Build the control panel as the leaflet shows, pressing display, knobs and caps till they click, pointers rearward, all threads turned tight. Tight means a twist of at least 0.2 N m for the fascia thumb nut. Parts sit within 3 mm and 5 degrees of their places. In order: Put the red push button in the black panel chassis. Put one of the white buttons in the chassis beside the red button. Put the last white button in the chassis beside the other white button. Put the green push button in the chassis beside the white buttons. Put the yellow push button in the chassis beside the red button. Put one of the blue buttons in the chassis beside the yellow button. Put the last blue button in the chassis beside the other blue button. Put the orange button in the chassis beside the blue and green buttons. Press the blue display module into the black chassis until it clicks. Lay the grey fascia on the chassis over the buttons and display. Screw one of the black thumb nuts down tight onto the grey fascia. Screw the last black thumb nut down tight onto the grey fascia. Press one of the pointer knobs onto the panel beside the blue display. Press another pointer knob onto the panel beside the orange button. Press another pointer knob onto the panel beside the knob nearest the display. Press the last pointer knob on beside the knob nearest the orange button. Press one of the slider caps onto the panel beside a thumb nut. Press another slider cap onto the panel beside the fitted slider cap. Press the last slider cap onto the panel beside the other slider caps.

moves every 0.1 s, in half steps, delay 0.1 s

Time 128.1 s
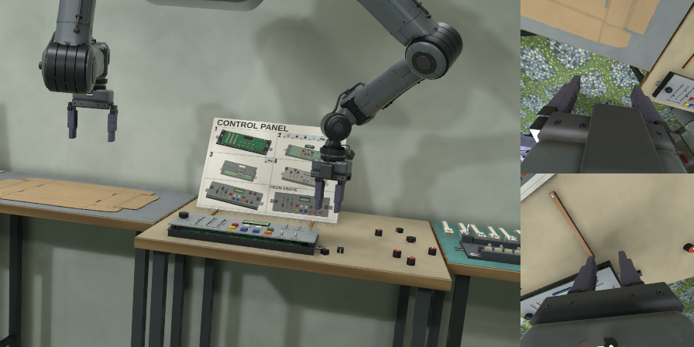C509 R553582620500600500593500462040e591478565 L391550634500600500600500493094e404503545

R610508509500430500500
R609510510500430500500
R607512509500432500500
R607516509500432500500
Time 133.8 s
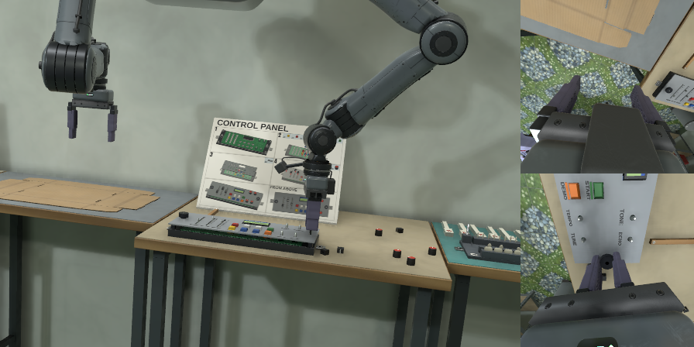C509 R538589596500600500502500600023e595472568 L391550634500600500600500493094e404503545

hold
R500504500
R500510500
R500508500e499502509
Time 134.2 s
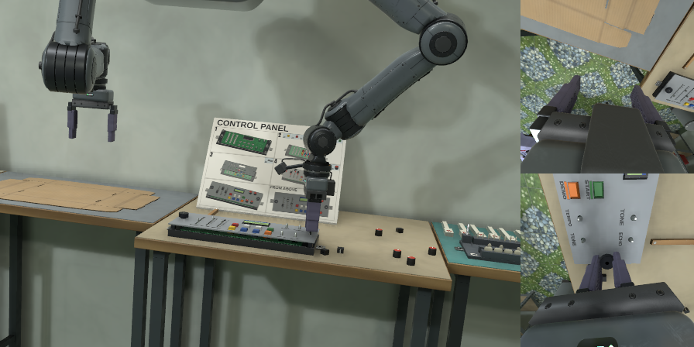C509 R538590595500600500502500600023e595472569 L391550634500600500600500493094e404503545

R500504500500508500500e502500508
R501504498500546500500
R501502498500588500500
R501502498500606500500
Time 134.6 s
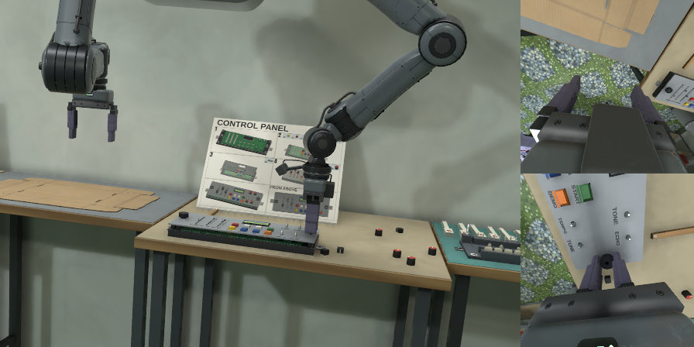C509 R538590596500600500517500598023e595473569 L391550634500600500600500493094e404503545

R501502498500610500500
R501502498500612500500
R500502500500612500500
R500502500500610500500
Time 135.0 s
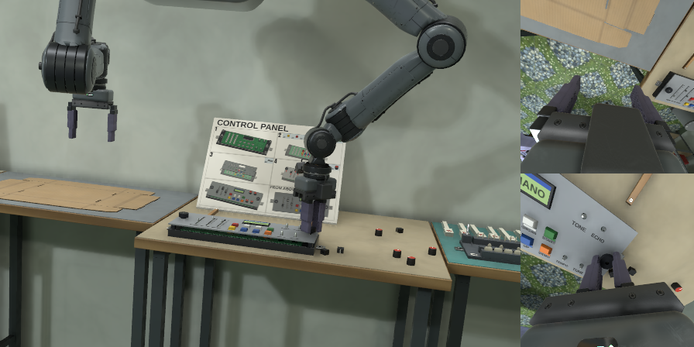C509 R538590595500600500590500544023e594474564 L391550634500600500600500493094e404503545

R500502500501610498500e485510461
R501502498501610498500
R501502498500610500500
R501502498500610500500
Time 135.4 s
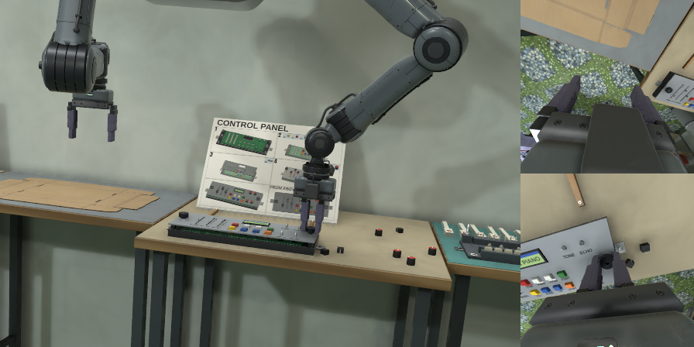C509 R537590595500600500593500462023e591476556 L391550634500600500600500493094e404503545

R501502498500610500500
R501502498500610500500e467518449
R501502498500610500500
R501502498500610500500
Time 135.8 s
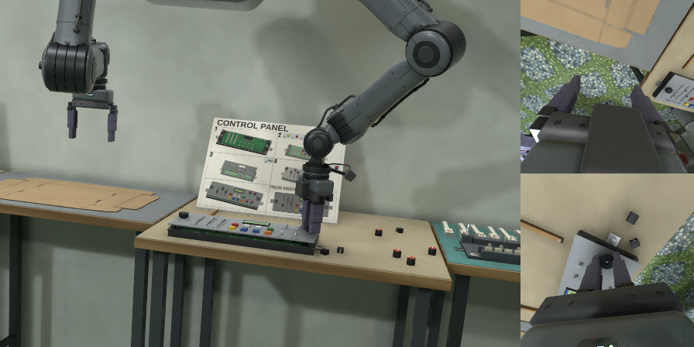C509 R537591596500600500533500406023e585479547 L391550634500600500600500493094e404503545

R501502498500610500500
R501502498500610500500e435524439
R501500498500610500500
R501500498500610500500
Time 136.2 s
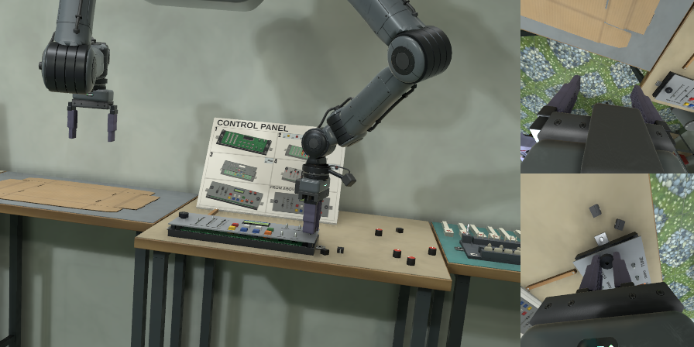C509 R537591596500600501451500413023e574484534 L391550634500600500600500493094e404503545

R501500498500610500500
R501500498500608500500
R501500498500608500500
R501500498500610500500
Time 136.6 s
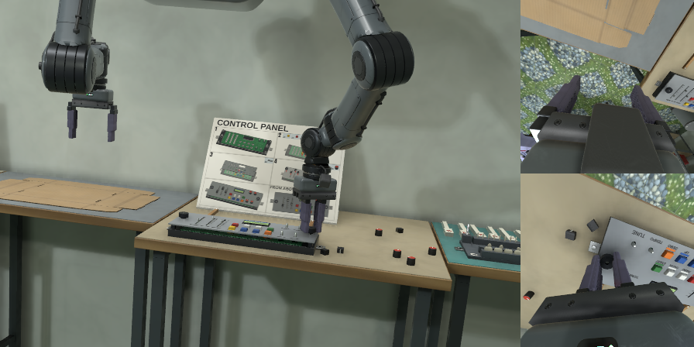C509 R538591596500600500402500478023e554488522 L391550634500600500600500493094e404503545

R501500498500610500500
R501500498500610500500
R501500498500602500510
R499500497500562500509
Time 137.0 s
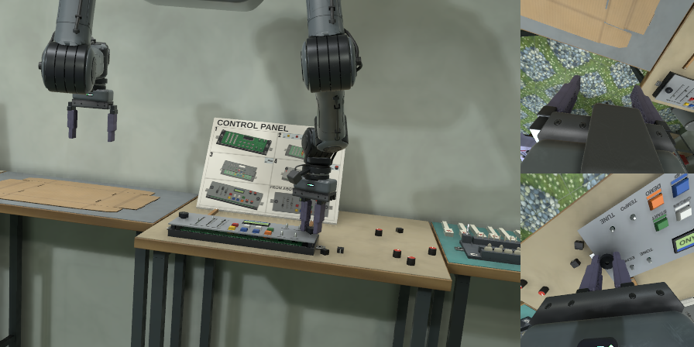C509 R538591596501600500419500559023e529492518 L391550634500600500600500493094e404503545

hold
R498500499499502502500
hold
hold
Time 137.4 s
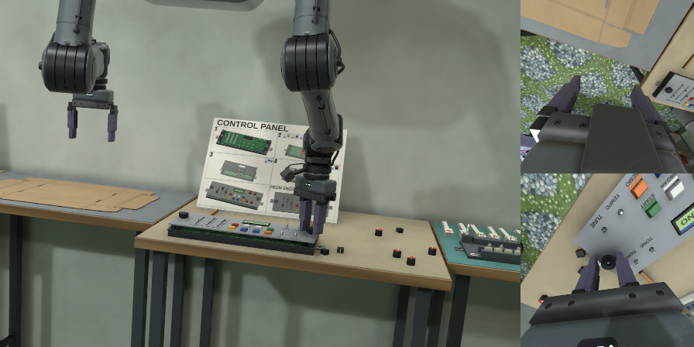C509 R538591595500600499431500573032e521493518 L391550634500600500600500493094e404503545

R501500503501492498500
R502500501501452498500
R502500501500410500500
R502500501500394500500
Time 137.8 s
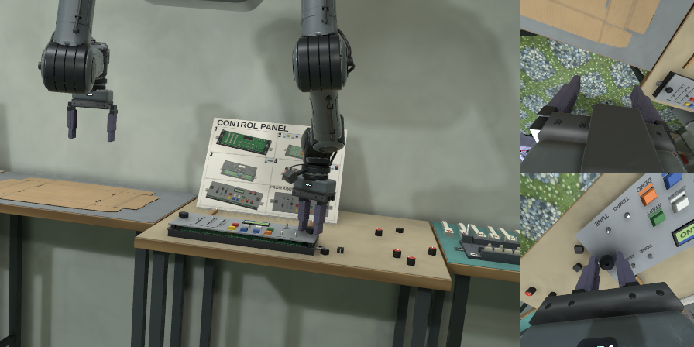C509 R537591595501600500415501553032e526492518 L391550634500600500600500493094e404503545

R500500500499392502500
R498500499499390502500
R500500500501390503500
R500500500499392502500
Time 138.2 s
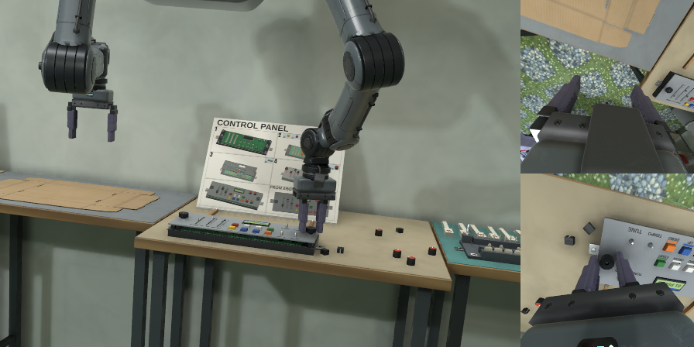C509 R537591596501600500404501471032e550489521 L391550634500600500600500493094e404503545

R500500500500392500500
R500500500500392500500
R500500500499392502500
R500500500499392502500
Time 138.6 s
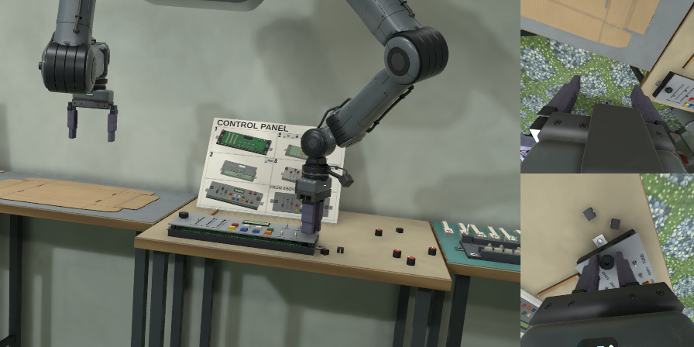C509 R538591595501600500449501414032e572484532 L391550634500600500600500493094e404503545

R500500500500392500500
R500500500500392500500e542482552
R500500500499392502500
R500500500499390502500
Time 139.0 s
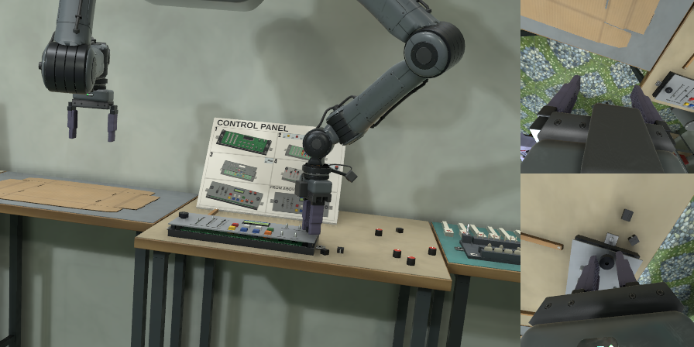C509 R538591595501600500540500408032e584480546 L391550634500600500600500493094e404503545

R500500500500390500500
R500500500500392500500
R500500500499392502500
R500500500499390502500
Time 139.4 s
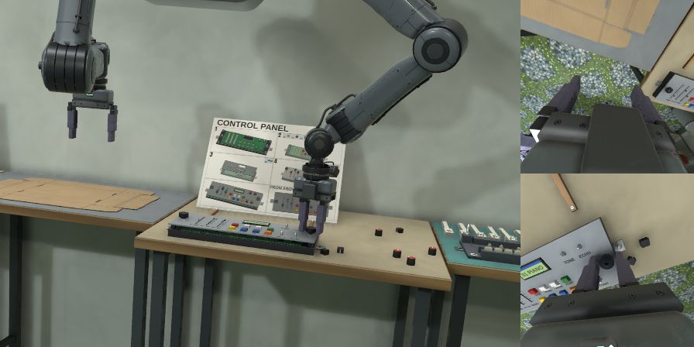C509 R538591595500600500595500469032e590477556 L391550634500600500600500493094e404503545

R500500500500390500500
R500500500500392500500e509492523
R500500500500390500500
R500500500500390500500
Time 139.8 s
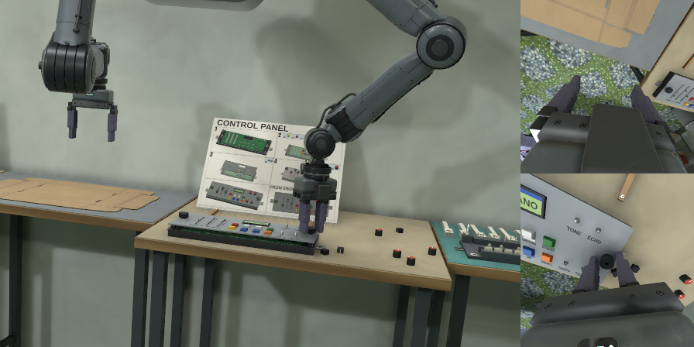C509 R538591595500600500586500550032e593474563 L391550634500600500600500493094e404503545

R500500500500390500500
R500500500499392502500
R500500500499400502468
R500500500500438500500
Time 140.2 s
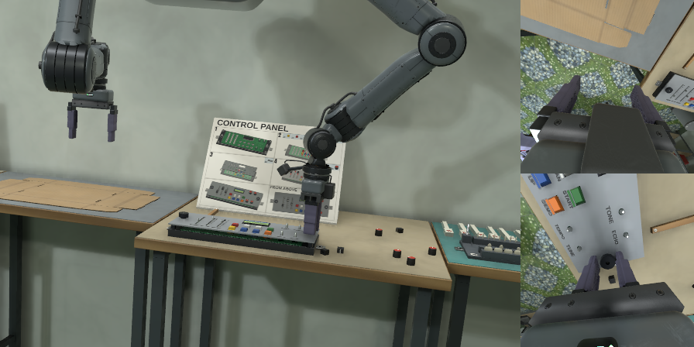C509 R538591595500600500521500598032e595473569 L391550634500600500600500493094e404503545

R500500500500478500500
hold
hold
hold
